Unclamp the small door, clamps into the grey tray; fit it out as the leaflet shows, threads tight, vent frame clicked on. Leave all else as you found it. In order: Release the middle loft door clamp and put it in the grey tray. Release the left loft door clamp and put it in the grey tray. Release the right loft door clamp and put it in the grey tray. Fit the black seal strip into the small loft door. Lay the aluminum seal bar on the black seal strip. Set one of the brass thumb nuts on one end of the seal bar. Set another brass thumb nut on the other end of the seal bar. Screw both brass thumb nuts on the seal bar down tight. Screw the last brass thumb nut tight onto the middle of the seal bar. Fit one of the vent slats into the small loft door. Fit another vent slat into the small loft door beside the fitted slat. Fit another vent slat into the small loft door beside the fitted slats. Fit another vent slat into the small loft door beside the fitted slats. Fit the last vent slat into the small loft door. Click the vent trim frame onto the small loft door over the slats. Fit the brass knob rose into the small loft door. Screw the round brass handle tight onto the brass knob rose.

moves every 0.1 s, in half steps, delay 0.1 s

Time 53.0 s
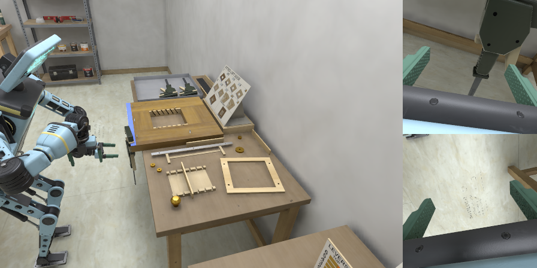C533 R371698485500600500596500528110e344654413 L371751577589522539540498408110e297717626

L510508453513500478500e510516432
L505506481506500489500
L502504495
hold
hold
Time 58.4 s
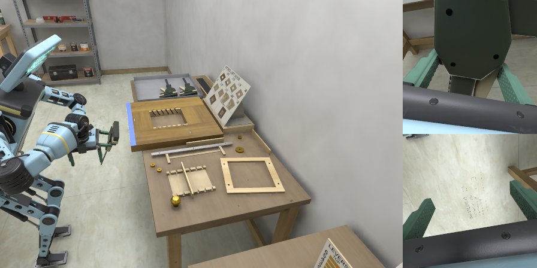C533 R371698485500600500596500528110e344654413 L359739598587538532517538409082e291702649

L462444612517520538500e417386595
L467444612515522539500e402384579
L475444613513522538500e393390561
L485444611512524536500e393402544
L497446608511526532500e405422526
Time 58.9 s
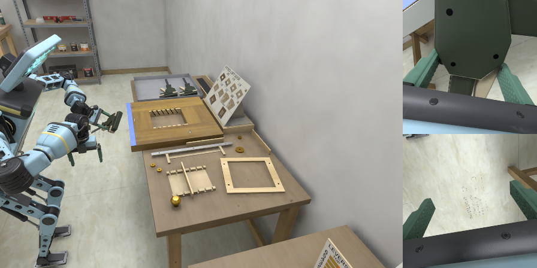C533 R371698485500600500596500528110e344654413 L350727628571566523479552417082e268672673

L507450605507526529500
L513450604505526530500
L516450601505526528500
L515452599505528528500
L514454602503530529500
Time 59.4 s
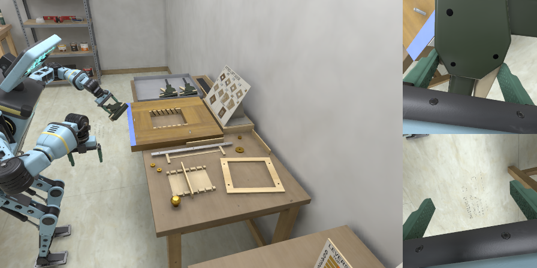C533 R371698485500600500596500528110e344654413 L352715656552584513442546433082e252658677

L515454599500532528500
L515452599499532526500
L514454596499532526500e554474494
L513458587499530524500
L512460581500526522500
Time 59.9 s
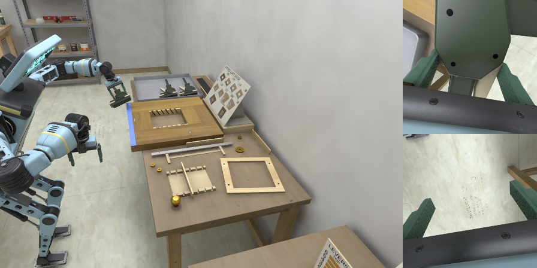C533 R371698485500600500596500528110e344654413 L356703684529596501414526456082e262653676

L509468567498522518500
L505476552499518513500
L502484532499510509500
L501492513
hold
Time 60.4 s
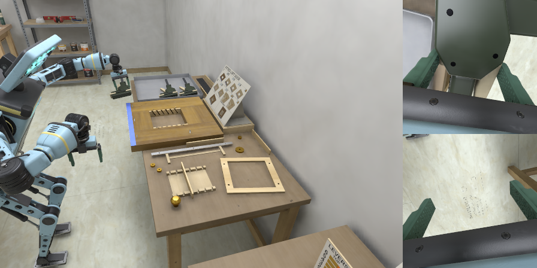C533 R371698485500600500596500528110e344654413 L358697699515599497405514471082e278649671

L499498498500500500500
hold
B503502500
L499496498496500500500 B511507500
B522514499
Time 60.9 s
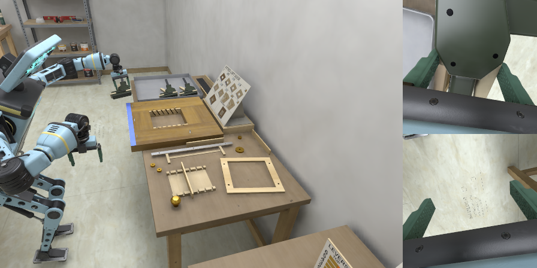C533 R372698485500600500596500528110e345654413 L359697699515599498405514471082e279649672

B533521499
B542526498
B548530498
B551532498
B552533499
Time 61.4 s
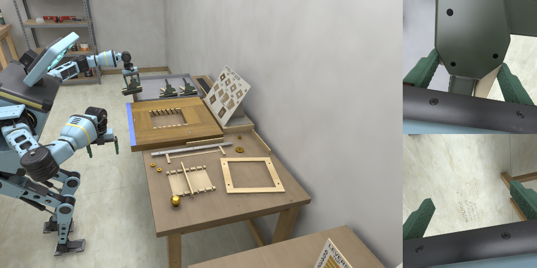C533 R388698503500600500596500527110e358654429 L377697717515599497405514472082e294649688

B550531499
B545528498
B538524498
B528518499
B517511500
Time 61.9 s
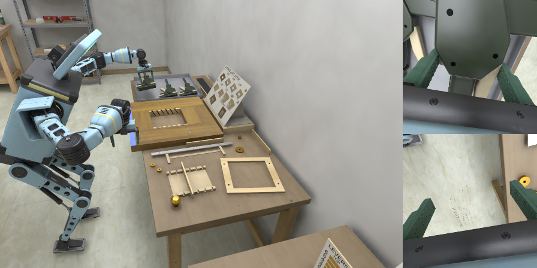C533 R408698525500600500596500527110e378654452 L397698739515599496405513472082e315649711

hold
hold
hold
hold
hold
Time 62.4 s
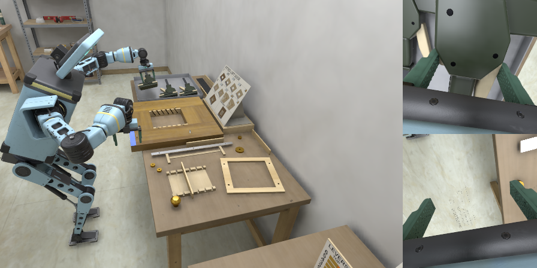C533 R409698526500600500596500527110e381654456 L399697741515599497405514472082e318649714

L500496500
hold
hold
hold
L500498500
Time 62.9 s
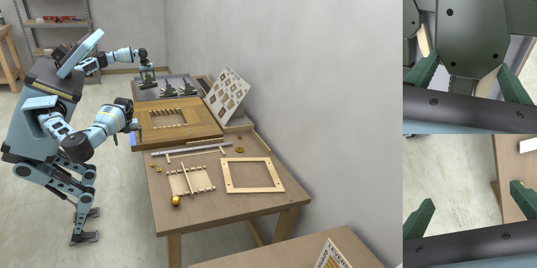C533 R409698527500600500596500527110e381654456 L399697741515599497405514472082e319649715

L498514501
L496534500
L494556500
L494566500497498499500
L494560500
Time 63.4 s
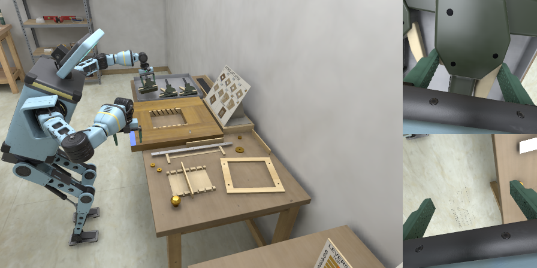C533 R409698527500600500596500527110e381654456 L398707741515599497405514472082e318652715

L496544500
L497532499
L499526498
L499514498
hold
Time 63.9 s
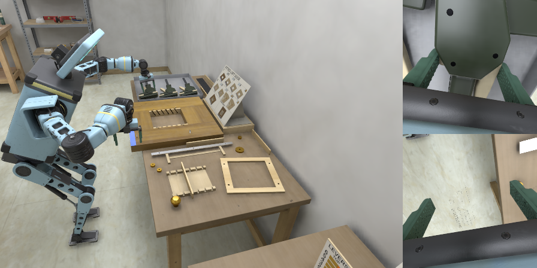C533 R409698527500600500596500527110e381654456 L398719742515599496405514472082e317658716

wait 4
L499496498
L499500498
L499504498
L499506498
L499506498
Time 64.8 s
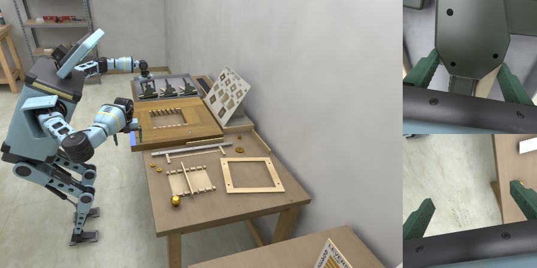C533 R409698527500600500596500527110e381654456 L398720742515599496405514472082e317658716

L499506498e497496499
L499504498
L499504498
L499506498
L500496500
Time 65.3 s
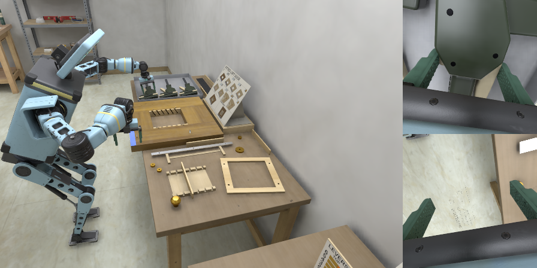C533 R409698527500600500596500527110e381654456 L398723741516599496405514471082e317659715

hold
L499496498
hold
L499496498
hold
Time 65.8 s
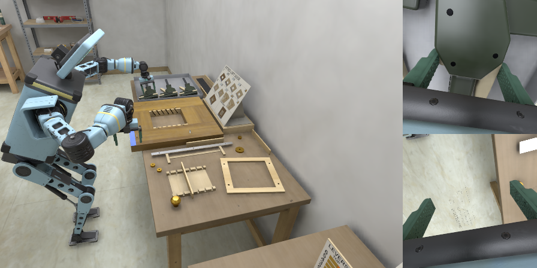C533 R409698527500600500596500527110e381654456 L398723741516599496405514471082e317659715

L499500498500500500519
hold
hold
L498502501500500500500
L500498500
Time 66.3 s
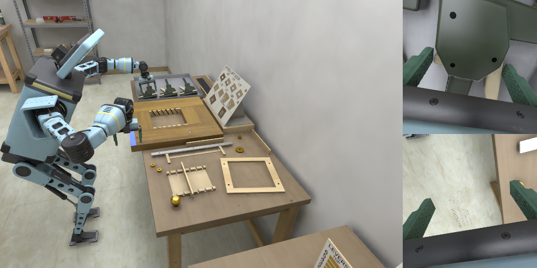C533 R409698527500600500596500527110e381654456 L398722741516599496405514472101e317659716

L500482500
L500462500
L500442500
L495432504501498502488
L478440520500488504500
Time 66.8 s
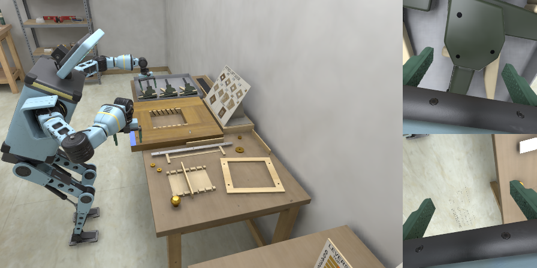C533 R409698527500600500596500527110e381654456 L397713741516599497405514471101e316656716

L458456540499474509500
L439476563499462513500
L428490573499454513500e487488505
L430496573499454513500
L439496563499460513500
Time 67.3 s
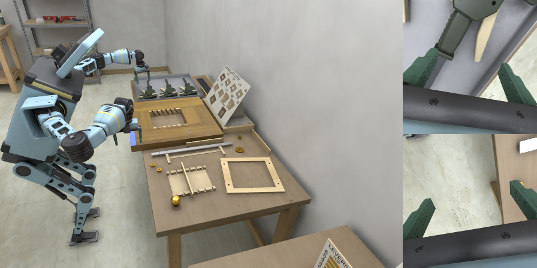C533 R409698527500600500596500527110e381654456 L383704756507600500418506443089e313652717

L453502544500472511500
L472500528500482506500
L486498514
L497498503501498502500
hold
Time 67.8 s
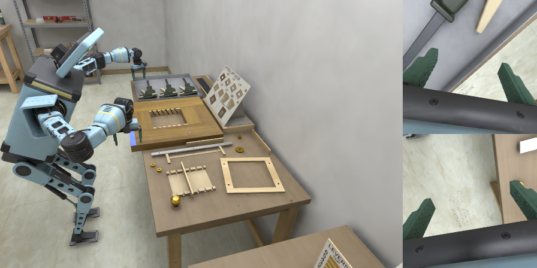C533 R409698527500600500596500527110e381653456 L374704765500600500430500428089e314651716

hold
hold
hold
L500502500
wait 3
B501501499
B502503497
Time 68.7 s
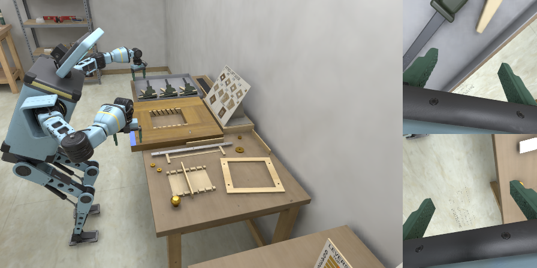C533 R409698527500600500596500527110e381653456 L374704765500600500430500428089e314651716

B504507495
L501502502 B507511492
B509514489
B511517486
B513520484
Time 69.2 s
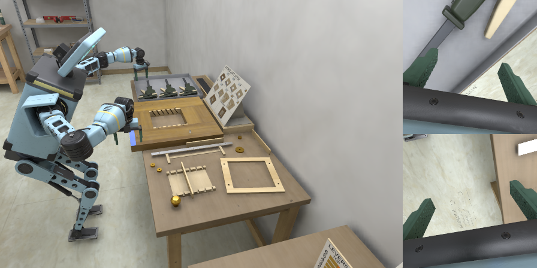C533 R409698529500600500597500524110e380653458 L380704768500600500429500430089e319651721

B514523481
B516526479
B518528477
B520530476
B521532474
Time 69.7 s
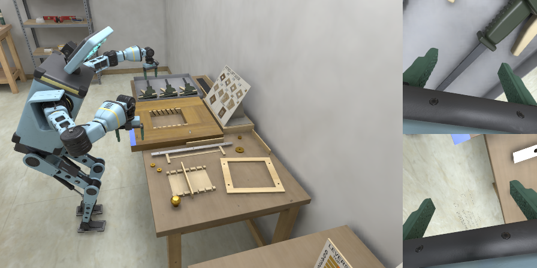C533 R410698535500600500599500517110e376653467 L399704775500600500424500436089e334651733

B522534472
B523535471
B524536470
B525537470
L502500499 B525538469
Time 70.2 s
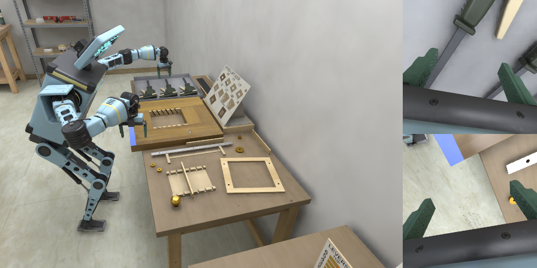C533 R413698543500600500600500507110e371653479 L428704783500600500417500444089e359651748

B525538469
B525538469
B525537469
B524537470
B523536471
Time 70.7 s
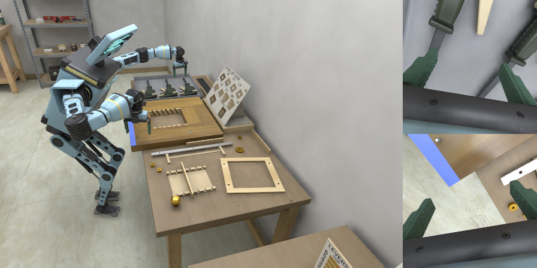C533 R417698552500600500600500495110e368653494 L460704789500600500411500454089e387651762

B522535472
B522533473
B521531474
B519529476
B517526478
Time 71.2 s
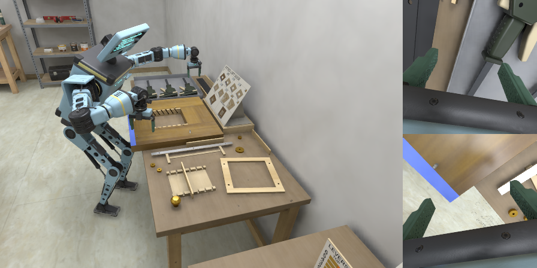C533 R422698560500600500599500484110e366653507 L489704791500600500407500464089e414651772

B515524481
B513521483
B512518485
B510515487
B508512490
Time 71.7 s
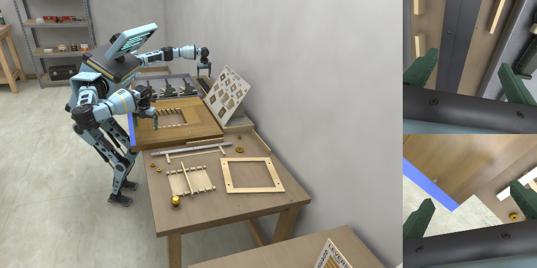C533 R425698565500600500597500477110e366653516 L509704790500600500404500471089e433651776

B505509493
B503506496
hold
hold
hold
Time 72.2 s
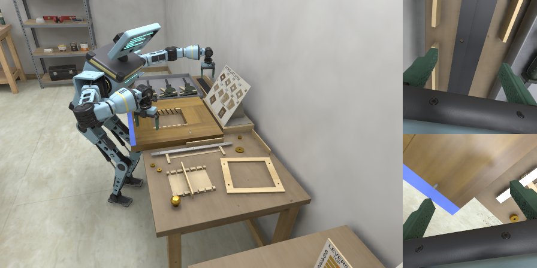C533 R426698566500600500597500475110e366653519 L516704790500600500404500473089e439651778

hold
hold
L501516502
L499534503
L498554505
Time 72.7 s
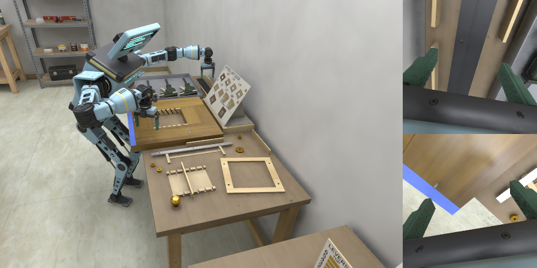C533 R426698566500600500597500475110e366653519 L516705789500600500404500473089e439652778

L498564507
L500560506
L501550504
L501542502
L500536500
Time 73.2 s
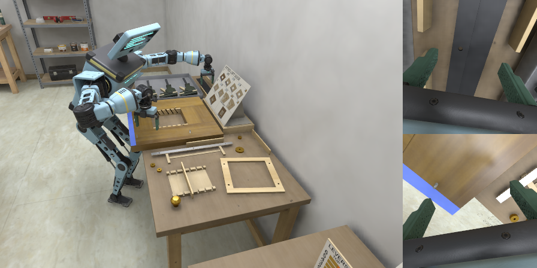C533 R426698566500600500597500475110e366653519 L515720791500600500404500473089e439658777

L500532500
L500526500
L500514500
hold
L500500500
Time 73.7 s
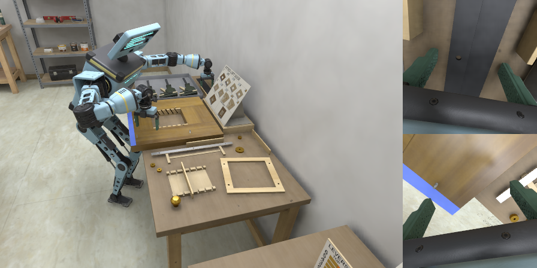C533 R426698566500600500597500475110e366653519 L515728791500600500404500473089e440662776

hold
L500502500
L500504500
L500508500500498500500
L499510498
L499510498
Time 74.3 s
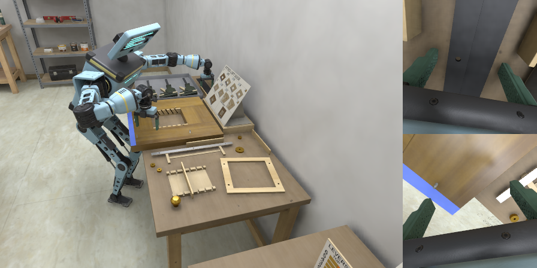C533 R426698566500600500597500475110e366653519 L515729791500600500404500472088e440662776

L500500500
hold
hold
hold
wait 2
L500500500500500500460
